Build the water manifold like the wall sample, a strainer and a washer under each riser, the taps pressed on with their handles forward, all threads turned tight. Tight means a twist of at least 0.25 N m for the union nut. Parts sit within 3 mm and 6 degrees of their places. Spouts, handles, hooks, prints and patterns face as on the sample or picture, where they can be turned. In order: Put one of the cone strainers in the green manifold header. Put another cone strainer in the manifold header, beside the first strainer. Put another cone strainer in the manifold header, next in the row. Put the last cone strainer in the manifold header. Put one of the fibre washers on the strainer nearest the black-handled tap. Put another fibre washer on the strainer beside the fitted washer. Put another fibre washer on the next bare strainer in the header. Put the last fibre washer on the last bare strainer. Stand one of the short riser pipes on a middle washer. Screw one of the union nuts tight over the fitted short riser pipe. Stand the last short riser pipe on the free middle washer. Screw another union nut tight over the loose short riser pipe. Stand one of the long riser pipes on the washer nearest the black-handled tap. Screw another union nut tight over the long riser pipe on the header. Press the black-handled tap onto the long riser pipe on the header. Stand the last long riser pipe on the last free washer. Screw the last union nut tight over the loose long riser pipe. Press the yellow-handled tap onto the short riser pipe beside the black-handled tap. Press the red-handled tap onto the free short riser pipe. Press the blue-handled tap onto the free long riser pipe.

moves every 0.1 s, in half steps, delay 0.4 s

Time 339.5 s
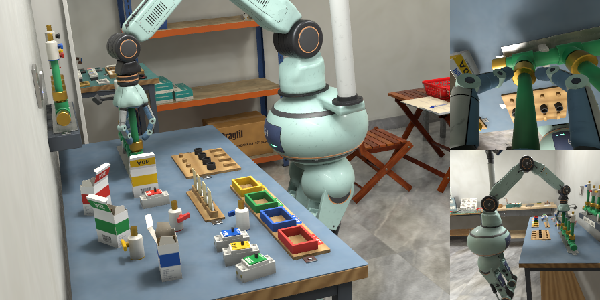C519 R430622652500600501533499595039t500472646i523513646m476513646e491511688

R500500500500392500500
R500500500500392500500
R500500500500394500500
R500500500500394500500
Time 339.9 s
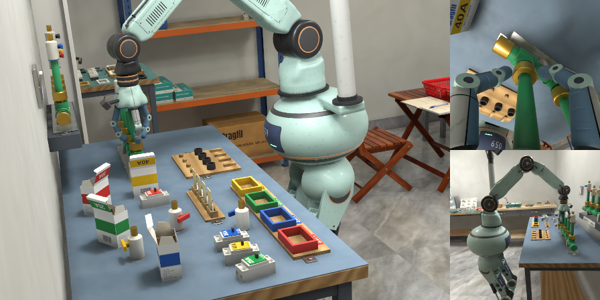C519 R429623652500600501453499588043t500471646i526515647m475515647e491511688

R500500500500394500500
R499500502502394501500
R499500502502392501500
R502502501501392498500
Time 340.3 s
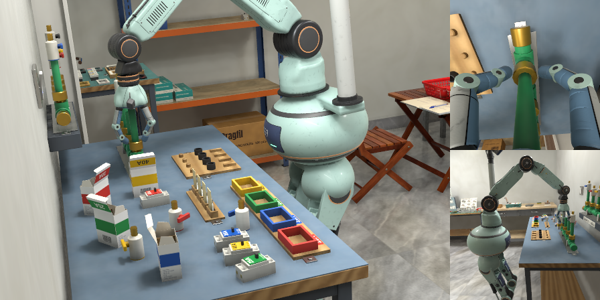C519 R429622652499600500403499526043t500471646i526515647m475515647e491511688

R502502501501392498500
R500500500500394500500
R500500500500392500500
R500500500502392501500
